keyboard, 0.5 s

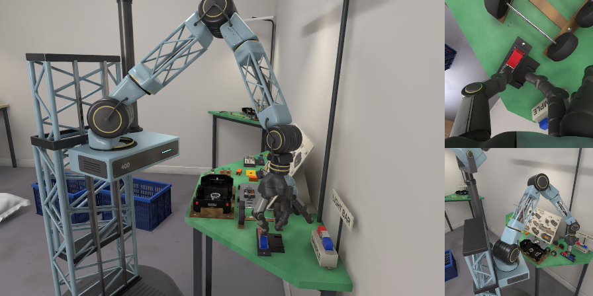R 166 490 838, -5 100 -3, 89 6 44, 26, tips 0 -26 175, 30 125 157, 0 24 178, -30 124 157. Camera 545, 1 28 96, 100 -2 0

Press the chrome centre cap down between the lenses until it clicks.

> f19
